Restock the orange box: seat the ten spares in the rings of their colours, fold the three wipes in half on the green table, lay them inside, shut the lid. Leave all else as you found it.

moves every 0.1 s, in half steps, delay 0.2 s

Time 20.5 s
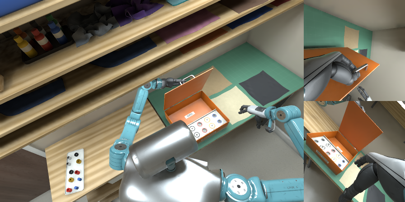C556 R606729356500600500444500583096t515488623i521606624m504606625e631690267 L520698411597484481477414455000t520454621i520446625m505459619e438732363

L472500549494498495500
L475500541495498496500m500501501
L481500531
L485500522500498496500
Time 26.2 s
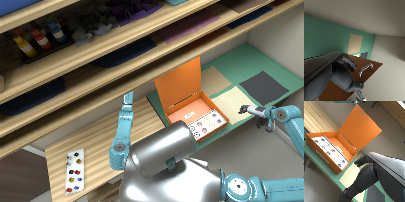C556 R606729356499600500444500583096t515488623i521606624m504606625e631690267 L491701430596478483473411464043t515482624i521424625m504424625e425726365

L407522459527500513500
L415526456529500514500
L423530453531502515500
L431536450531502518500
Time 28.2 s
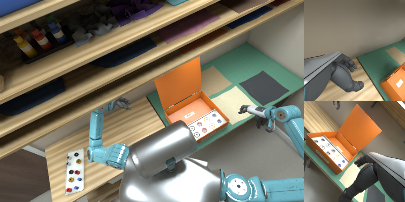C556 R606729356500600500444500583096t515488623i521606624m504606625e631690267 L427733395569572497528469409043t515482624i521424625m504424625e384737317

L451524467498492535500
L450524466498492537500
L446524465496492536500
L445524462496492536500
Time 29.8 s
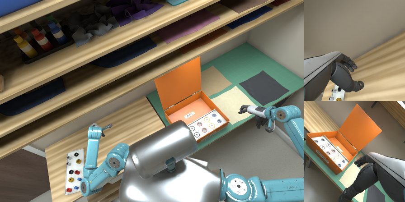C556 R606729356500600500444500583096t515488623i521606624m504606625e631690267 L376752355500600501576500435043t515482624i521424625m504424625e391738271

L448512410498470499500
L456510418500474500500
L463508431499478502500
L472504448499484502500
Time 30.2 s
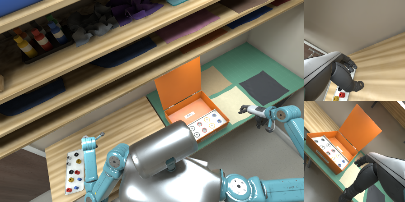C556 R606728356500600500444500583096t515488623i521606624m504606625e631690267 L365755336501600500589499454043t515482624i521424625m504424625e401737258

L480504463500490500500
L490502480500494500500
hold
hold
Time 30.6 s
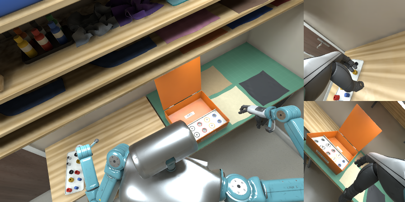C556 R606729356500600500444500583096t515488623i521606624m504606625e631690267 L360756326500600500593500463043t515482624i521424625m504424625e406736253

hold
hold
L487506485500498500500
L472512466500496500500
L458520444500494500500
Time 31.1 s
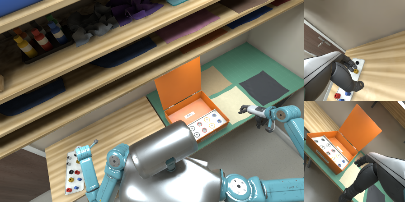C556 R606729356500600500444500583096t515488623i521606624m504606625e631690267 L360756326500600500593500464043t515482624i521424625m504424625e406736253

L448524430500492500500
L440526422500492500500
L439528421500492500500
L439528421500490500500
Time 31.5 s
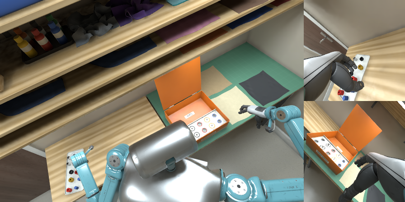C556 R606729356500600500444500583096t515488623i521606624m504606625e631690267 L352760315500600500595500468043t515482624i521424625m504424625e412734248

L440526422499490502500
L440526422499492502500
L442526423499492502500
L448524430500492500500
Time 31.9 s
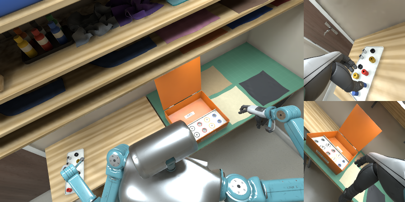C556 R606729356500600500444500583096t515488623i521606624m504606625e631690267 L339765299500600500596500474043t515482624i521424625m504424625e415732244

L455520442500492500500
L466514456
L477510471499496502500
L487506485
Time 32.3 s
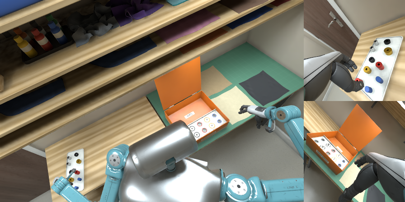C556 R606729356500600500444500583096t515488623i521606624m504606625e631690267 L328770284501600500598499479043t515482624i521424625m504424625e414729243

L496502494
hold
hold
hold
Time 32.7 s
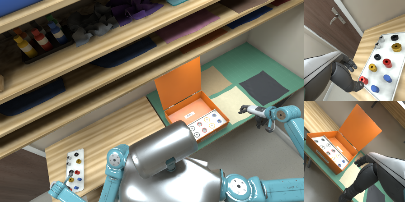C556 R606729356500600500444500583096t515488623i521606624m504606625e631690267 L325772280500600500598500481043t515482624i521424625m504424625e413729243

L498502499
L496506498
L496510498
L496512498
L497512496
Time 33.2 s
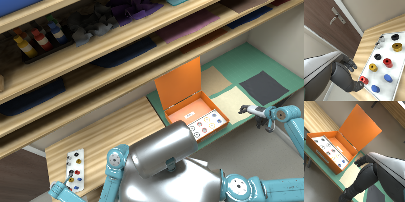C556 R606729356500600500444500583096t515488623i521606624m504606625e631690267 L324772279500600500598500481043t515482624i521424625m504424625e413729243

L497512496
L496512498
L496510498
L499510497
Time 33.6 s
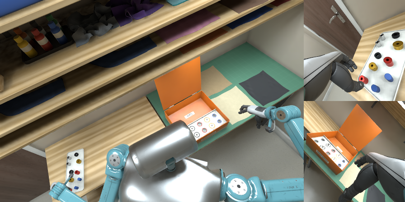C556 R606729356500600500444500583096t515488623i521606624m504606625e631690267 L324775279500600500598500481043t515482624i521424625m504424625e413730244

L499512497
L497512496
L498512499
L500512500
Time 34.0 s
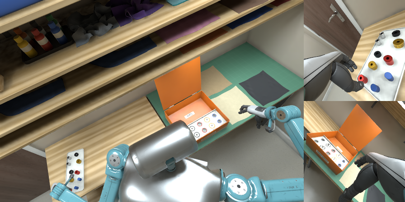C556 R606729356500600500444500583096t515488623i521606624m504606625e631690267 L323777278500600500598500481043t515482624i521424625m504424625e413731244

L500512500
L498512499
L500512500
L500512500
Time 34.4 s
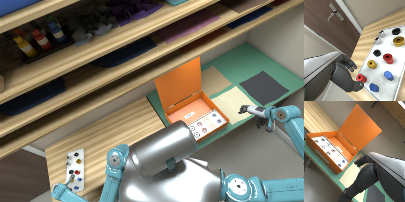C556 R606729356500600500444500583096t515488623i521606624m504606625e631690267 L323780278500600500598500481043t515482624i521424625m504424625e413732245

L500512500
L500512500
L500512500
L500512500
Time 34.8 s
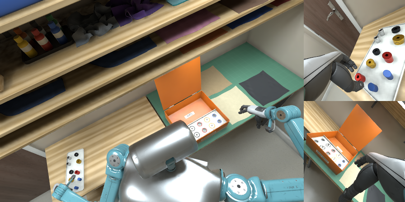C556 R606729356500600500444500583096t515488623i521606624m504606625e631690267 L323782278500600500598500481043t515482624i521424625m504424625e414733246

L500510500
L500510500
L500512500
L500510500
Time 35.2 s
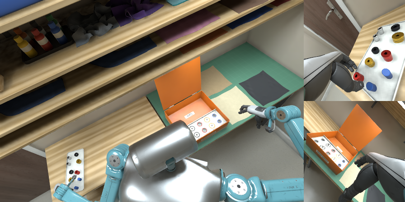C556 R606729356500600500444500583096t515488623i521606624m504606625e631690267 L323785278500600500598500481043t515482624i521424625m504424625e414734246

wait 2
Li500501500m500501500
Lt500495500i500505500m500505500
hold
Li500505500m500505500
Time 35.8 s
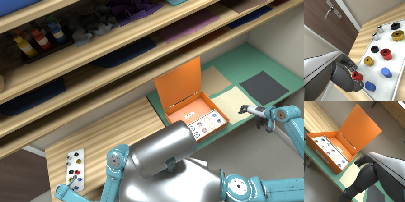C556 R606729356500600500444500583096t515488623i521606624m504606625e631690267 L323786278500600500598500481043t515482624i521424625m504424625e414734247

Lt500496500i500505500m500505500
Li500505500m500505500
Lt500497500i500505500m500505500
Lt500496500i500505500m500505500
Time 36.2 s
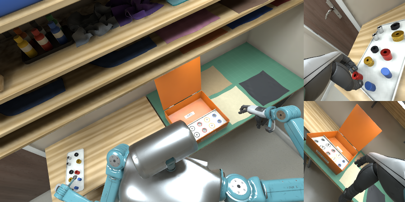C556 R606729356500600500444500583096t515488623i521606624m504606625e631690267 L323786278500600500598500481030t515477624i521431625m504431625e414734247

Li500505500m500505500
Lt500496500i500506500m500505500
Lt500499500i500506500m500501500
Lt500501500i500506500
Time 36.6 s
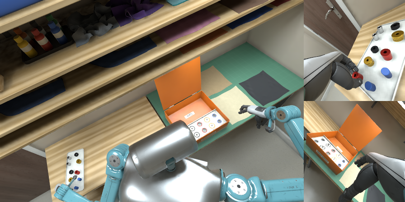C556 R606729356500600500444500583096t515488623i521606624m504606625e631690267 L323786278500600500598500481021t516473624i521437626m504437626e414734247

Lt500494499i500503499m500503499
Lt501484496i499507497m500506498
hold
Lt501487496m500504498
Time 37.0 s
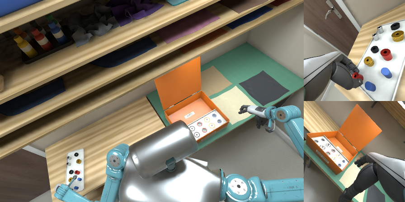C556 R606729356500600500444500583096t515488623i521606624m504606625e631690267 L323786278500600500598500481018t515473625i521441626m504439625e414734247

Lt501486496i500508497m500505498
Lt501484495i500510496m501506497
hold
hold
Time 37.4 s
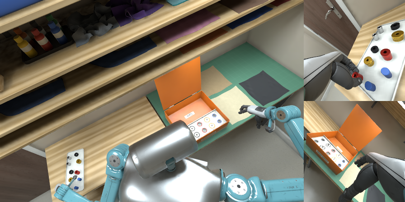C556 R606729356500600500444500583096t515488623i521606624m504606625e631690267 L323786278500600500598500481016t516471624i521441625m504438625e414734247

L500478500t501485496m500507498
L501454503500502500500
L505432518500504500500
L511422537498508499500
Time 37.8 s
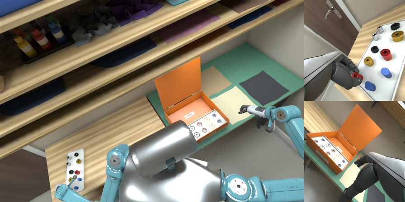C556 R606729356500600500444500583096t515488623i521606624m504606625e631690267 L323785278500600500598500481015t516471624i522442625m504438625e414734246

L518430562498510499500
L527446582500510500500
L533460592501512498500
L539466593501514498500t501482495m501508497
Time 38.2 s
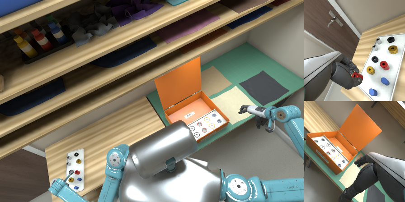C556 R606729356500600500444500583096t515488623i521606624m504606625e631690267 L325770285500600499597500476015t516471624i522442625m504438626e411729244

L542470592500518500500t502480494i499510496m501509496
L545474594500520500500t502478492i498512495m501510495
L548476593501520498500
L551478592501520498500i499511496
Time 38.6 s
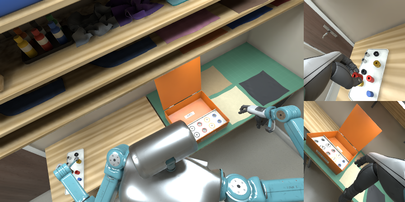C556 R606729356500600500444500583096t515488623i521606624m504606625e631690267 L334762307500600499593500465015t516470624i522442625m504438626e405729248

L554480589500520500500t501479493
L557484588500520500500
L561486585501520498500
L564486583501520498500
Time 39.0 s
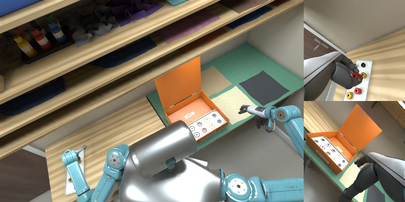C556 R606729356500600500444500583096t515488623i521606624m504606625e631690267 L345757326500600499587500451014t516470624i521443625m505438625e398730254

L569486578500524500500
L572486576502526501500
L576486573501528498500
L578488572501528498500
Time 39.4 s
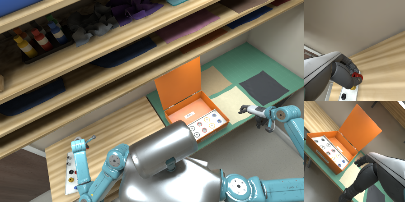C556 R606729356500600500444500583096t515488623i521606624m504606625e631690267 L359755343500600499578500438014t516470624i521443625m505438625e391731262

L578488572500528500500
L579490570500528500500
L581490566501528498500e463490562
L584490566501528498500
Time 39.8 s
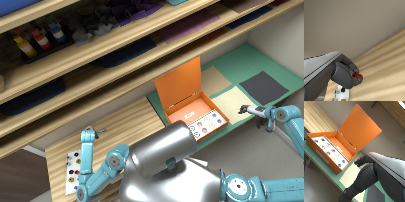C556 R606729356500600500444500583096t515488623i521606624m504606625e631690267 L375752359499600499564500424014t516470624i521443625m505438625e384731275

L585492562501528498500
L589494559501530498500
L592494554500532500500
L592494548500534500500
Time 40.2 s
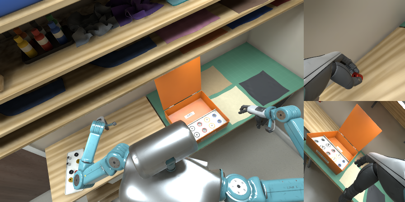C556 R606729356500600500444500583096t515488623i521606624m504606625e631690267 L393750372500600499548500412014t516470624i521443625m505438625e377728290

L596496540501536498500e481466575
L601496534501536498500e482460578
L605496527501536498500e485452584
L603496522501536498500e489442586
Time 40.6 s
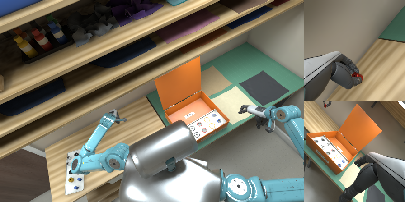C556 R606728356500600500444500583096t515488623i521606624m504606625e631690267 L410749381499600499527500404014t516470624i521443625m505438625e374724303

L590498515501532498500e493438577
L577498511499528497500e500442567
L569498509499524497500e515484556
L578498509501526498500e539550552
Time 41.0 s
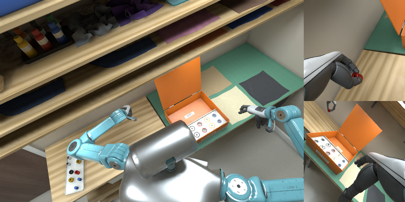C556 R606729356500600500444500583096t515488623i521606624m504606625e631690267 L433749386499600500500500400014t516470624i521443625m505438625e371708324

L596500509501532498500t500482494i499509497e560586559
L606498507501536498500t500486496i499506498m500509496e571576564
L607498504501536498500e576558564
L607498499501532498500e579550561
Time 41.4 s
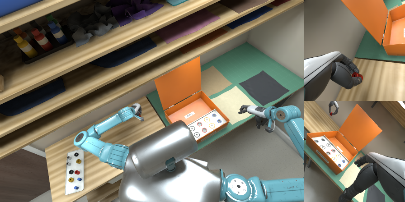C556 R606729356500600500444500583096t515488623i521606624m504606625e631690267 L447749387499600500483499401014t516470624i521443625m505438625e378717333

L607500495501530498500
L606500488500530500500
L605502482500530500500
L603502477499528497500
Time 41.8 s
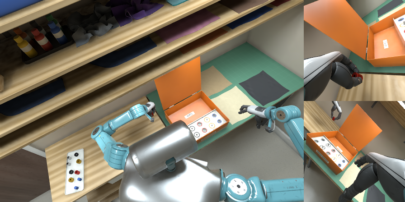C556 R606729356500600500444500583096t515488623i521606624m504606625e631690267 L473749387499600500458500409015t516470624i521443625m504438625e400731349

L602502474499526497500
L591502473500524500500
L579502474500522500500
L559502480501516498500
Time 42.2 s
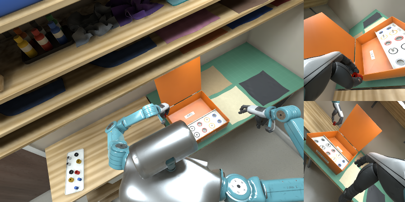C556 R606728356500600500444500583096t515488623i521606624m504606625e631690267 L494749382500600500440499420015t516470624i521443625m504438625e417735356

L544502484501512498500
L525502490
hold
hold
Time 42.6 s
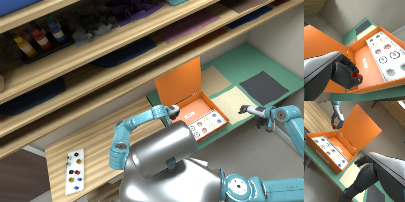C556 R606729356500600500444500583096t515488623i521606624m504606625e631690267 L505750378499600500432500426015t516470624i521443625m504438625e425736357

hold
L499500502500502500500
L500500500
L513500500t499485495i500506498
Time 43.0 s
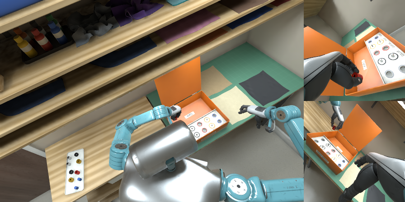C556 R606729356500600500444500583096t515488623i521606624m504606625e631690267 L506750378500600500432500427015t516470624i521443625m504438625e426736357

L529500501
L551504501500502500500
L569508500
L579512499500504500500
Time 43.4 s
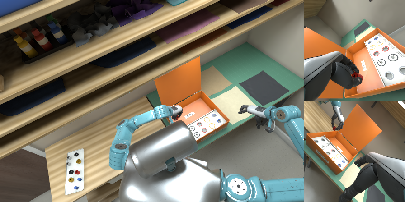C556 R606729356500600500444500583096t515488623i521606624m504606625e631690267 L509750378500600500431500428015t516470624i521443625m504438625e428736358

L579516499500504500500
L577522498501504498500t500482494i499508497m500510495
L573528496501504498500t500480493i499509496m500511495
L570534494501504498500t501479493i499510496
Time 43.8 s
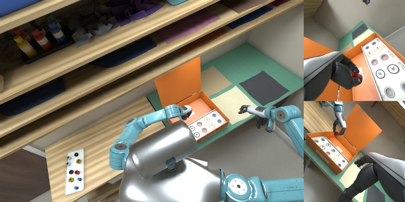C556 R606729356500600500444500583096t515488623i521606624m504606625e631690267 L526753378499600500429499429015t515470624i521443625m504438625e445737359

L563542493
L552548494i499509497
L538546494e524506487
L527538495
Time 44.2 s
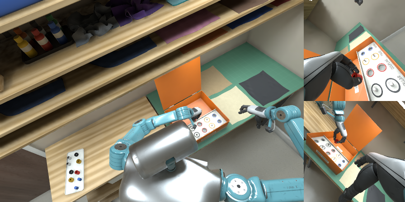C556 R606729356500600500444500583096t515488623i521606624m504606625e631690267 L541761377499600500428500431014t515470624i521443624m503439625e455738356

L518528495
L508518497t500484495i500506498m501510496
Lt499486496i500505498m501509496
hold
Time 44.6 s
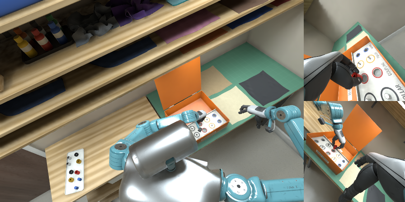C556 R606729356500600500444500583096t515488623i521606624m504606625e631690267 L546768376500600500428500431014t515470624i521443625m503439625e457739354

L500500500
hold
hold
L503504499
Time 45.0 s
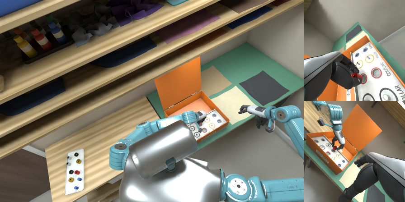C556 R606729356500600500444500583096t515488623i521606624m504606625e631690267 L546769376500600500428500431014t515471624i521443625m503438625e458739354

L505508498
L505510498
L504510500
L502510501498500499500
